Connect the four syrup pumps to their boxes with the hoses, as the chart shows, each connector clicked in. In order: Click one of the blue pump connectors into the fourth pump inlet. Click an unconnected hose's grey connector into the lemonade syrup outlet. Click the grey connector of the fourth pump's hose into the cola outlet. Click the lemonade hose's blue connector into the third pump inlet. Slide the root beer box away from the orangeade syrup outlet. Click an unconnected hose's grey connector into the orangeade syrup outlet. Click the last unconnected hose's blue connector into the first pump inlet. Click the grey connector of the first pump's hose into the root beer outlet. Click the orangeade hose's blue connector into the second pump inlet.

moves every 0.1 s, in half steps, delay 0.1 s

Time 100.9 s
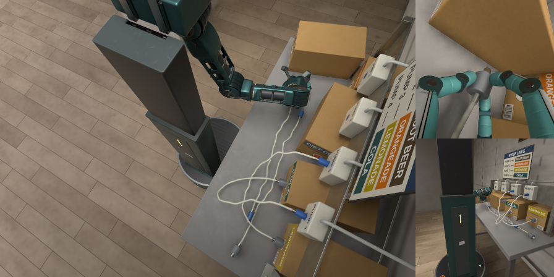C570 R577740402563549560578454457025t500477651i514508651m480512650e491705376

R526402526515530494500
R522398526518528499500
R518400527520524501500
R511400532522520501500
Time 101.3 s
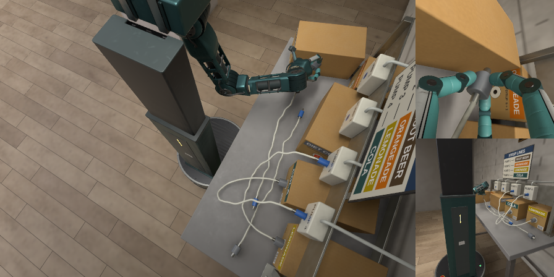C570 R583720408576541549564456437025t500478651i514508651m480512650e488706379

R508402540524516500500
R503404547524512500500
R500406551524510502500
R495408554526508502500
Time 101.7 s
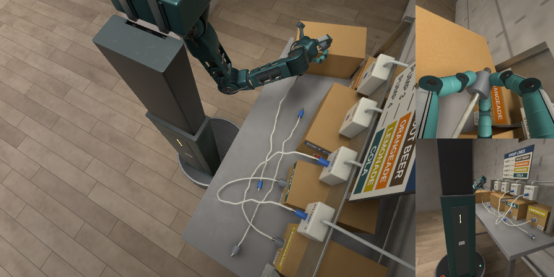C570 R585699415582534546556468423025t500478651i514508651m480512650e490706381

R493410556528506502500
R493410556532506503500i466479469
R496416552534508503500i466479469
R504428539534512503500i466479469
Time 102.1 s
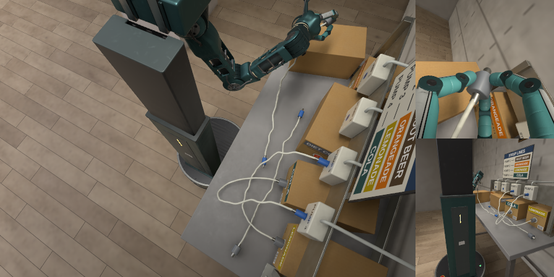C570 R584679427584527547552485416025t500478651i514508651m480512650e495704384

R515444521532516503500i466479469
R526462500530520503500i466479469
R535480483528524500500t500532480i466479469
R542498468526526500500i466479470m535478474
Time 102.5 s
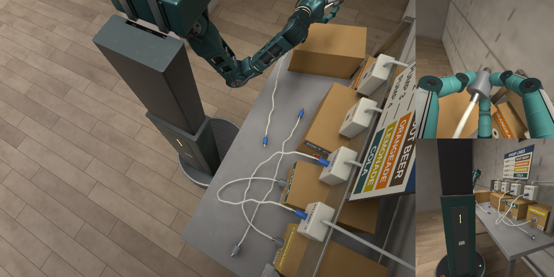C570 R587666432589518542542507409025t500478651i514508651m480512650e497703387

R545512457524528502500i466479470m535478474
R549526449522530501500i466479470m535478474
R550538443522532501500i466478470m535478474
R546554439520532503500i466478470m535478474
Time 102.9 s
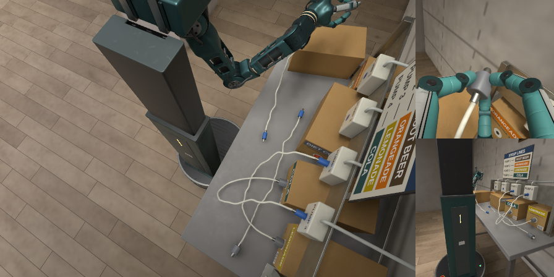C570 R597668423596513527523524406025t500478651i514508651m480512650e493704386

R540566438519530505500i466478470m535478474
R535576443517528507500i466478469m535478474
R531584448515526506500i466478469m535478474
R523592455511522508500t500529483i469480474m532480478
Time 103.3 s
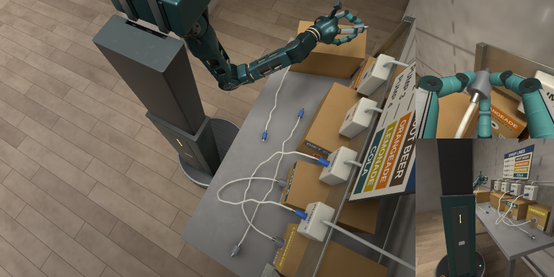C570 R606681410599514507501538408025t500478651i514508651m480512650e489706385

R518598462509518509500t500528484i470481476m530481480
R517600472508514511500t500525486i474483480m527483483
R513604482508512513500t500524488i476484482m525484485
R509604491506508513500i476484482m525484485
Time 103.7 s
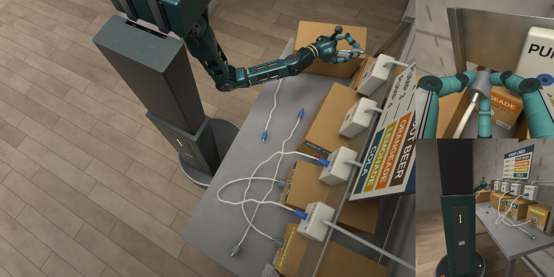C570 R611702401598520495486545412025t500477651i514508651m479512650e486707385

R506604499504506511500i476483482m525483485
R504602501504506511500t500524487i476483482m525483485
R504598501504506511500i476483482m525483485
R506586499502504511500t500526486i474482480m527482483
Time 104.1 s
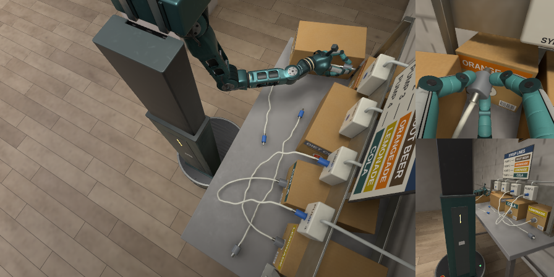C570 R612724400595528490477547415025t500477651i514508651m479512651e488706385

R508574499502504512500t500524487i476483482m525483485
R514558500500504512500t500526486i474482480m527482483
R516544501500502512500t500529483i471480476m530480479
R514528500500500510500t500526486i474482480m527482483
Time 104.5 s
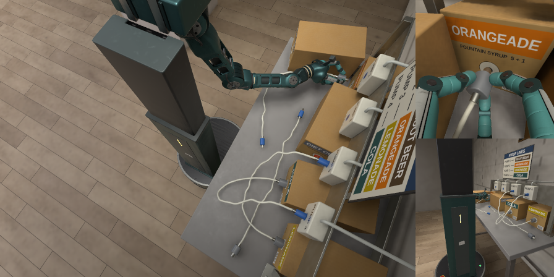C570 R614741399592536488471546416025t500477651i514508651m479512651e494704386

R508516499499500506500i475482480m527482483
R504508501t500524487i476483482m525483485
R502502502500500502500i476483482m525483485
Ri476483482m525483485
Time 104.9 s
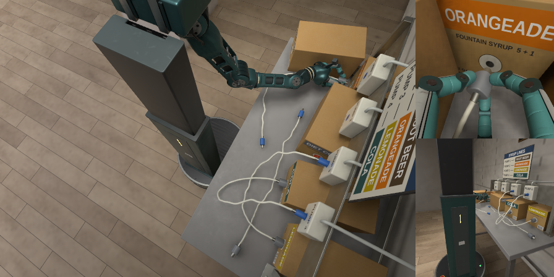C570 R616745399591540487468544416025t500477651i514508651m479512651e498703386

Ri476483482m525483485
Ri477483482m525483485
R500500498i477483482m525483485
R503500496500502500500i477483482m525483485
R507500495i477483482m525483485
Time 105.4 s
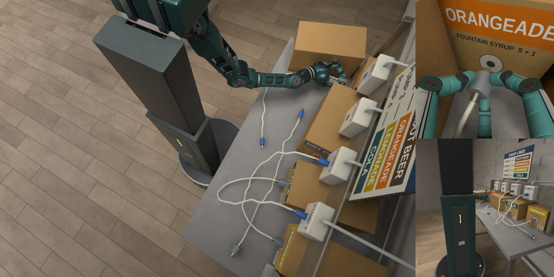C570 R616745400590541487468544416026t500477651i514508651m479512651e498703386

R511500496i477483482m525483485
R511500496i477483482m524483485
R511500496i477483482m524483485
R509500495i477483482m524483485
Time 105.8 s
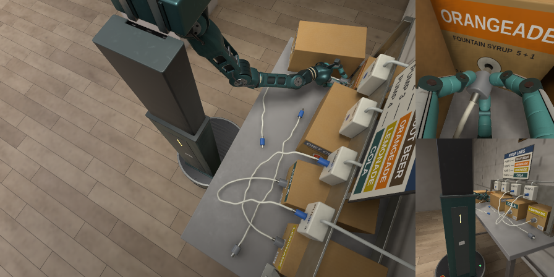C570 R618745399590541487467544416026t500477651i514508651m479512651e500702386

R509500493i477483483m524483485
R511500494i477483483m524482485
R511498496i477483483m524482485
R511500494t500525486i476482481m525482484
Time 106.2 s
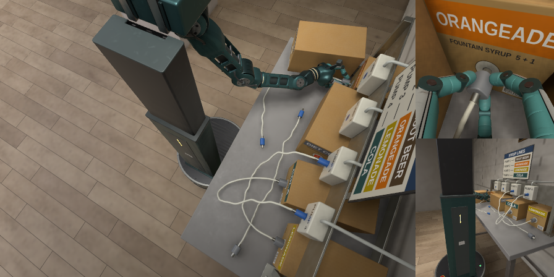C570 R620745398590541487468544416025t500477651i514508651m479512651e503700386

R513500492t500528483i472480477m529480480
R518500491t500531481i469479473m533478476
R518500491t500533479i467478470m535477473
R515500492i467478471m535477474
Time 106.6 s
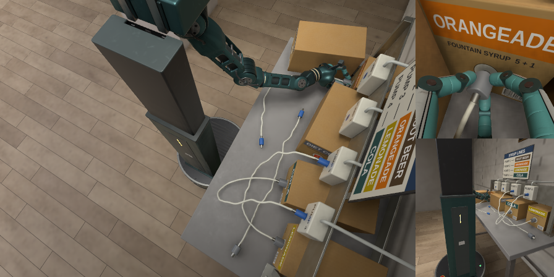C570 R621745397590541487468544416025t500478651i514508651m479512651e506699386

R520500491t500532480i468478471m535477474
R522500489i468478471m534477474
R526500488i468478471m534477474
R529500486t500531482i465480469m536479473
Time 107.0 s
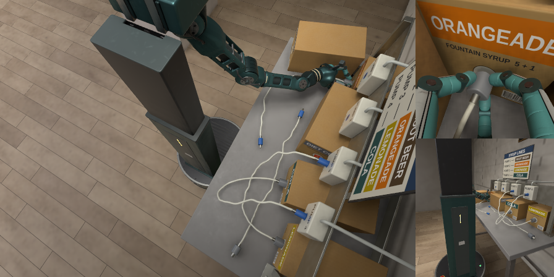C570 R622745396590541487468544416024t500478651i513508651m479512650e508698386

R529502486
R533502485
R537502482
R537502484i468482472
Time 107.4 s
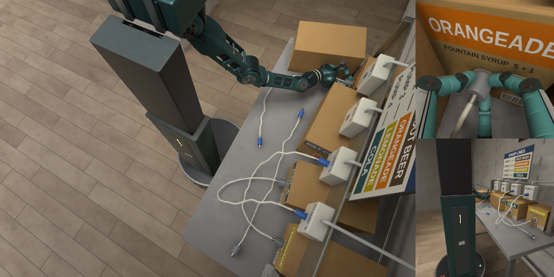C570 R623745395591540487468544416022t500477651i511506649m480511650e510696385

R510508500
R508508503i472484475
hold
hold
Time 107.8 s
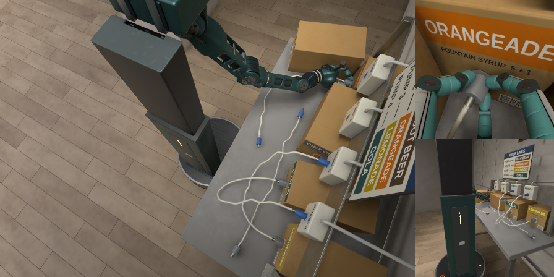C570 R623745395591540486468544416020t500476651i508505648m481511650e508697385

R510508502
hold
R506506503
R501504506
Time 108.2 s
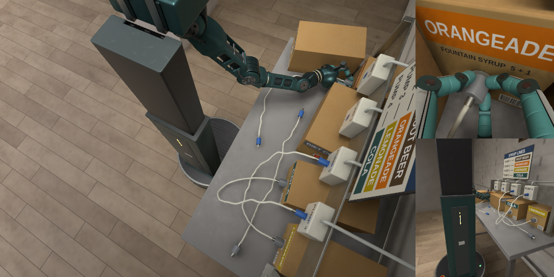C570 R623745395591540486468544416021t500477651i508505648m481511650e509697385

R496504510
hold
Ri471483473
hold
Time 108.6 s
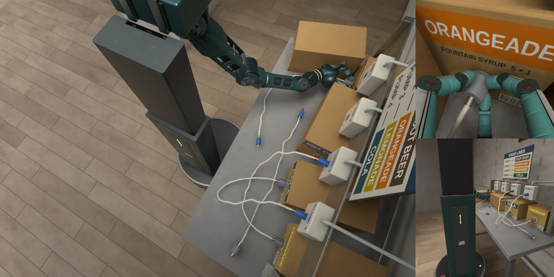C570 R623745395590540486467544416021t500477651i508505648m481511650e507698386

hold
R497506506t500521490i481489485m523487486
R497506504t500504499i496498498m504497499
Rt500499500i501500500m499500500
R497504504t500499500i502501500
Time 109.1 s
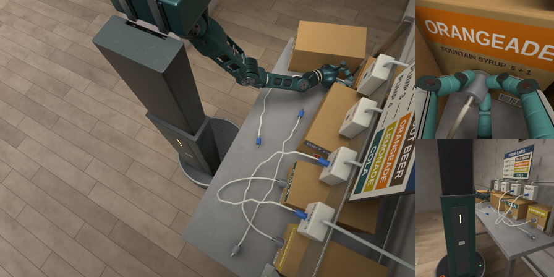C570 R623745395591540486468544416022t500475651i509505648m480512651e507698385

R493504507500498500500t500499499i502501500m499501499
R486506510499498496500t500498499i502501500m499501499
R475504516495496493500
R469502519493494491500i500500499
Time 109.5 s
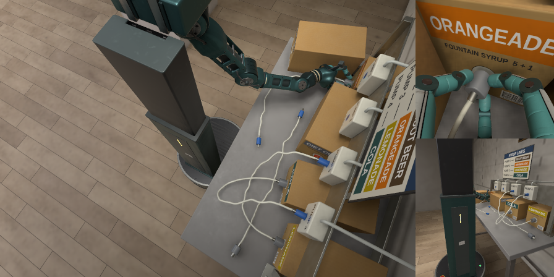C570 R621745396591538487469544416028t500472651i512507649m478513650e506699386

R469500517493494491500
R476502512495496491500t500501500m501499500
R489500508t500502500
Rt500501501i507504502m500500501
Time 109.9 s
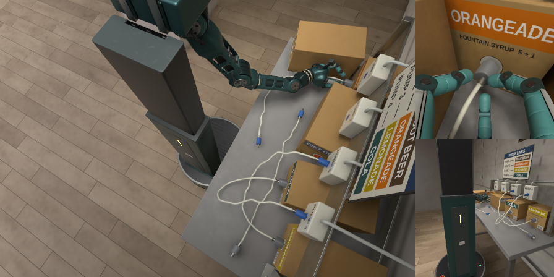C570 R616746400594532489475542413028t500472651i512507648m478513650e500702386

Rt500499501i511506503m498501502
Rt500498501i511506503m497502502
Rt500500501i502501503m499501502
R498498498498498500500t500506501m505497501
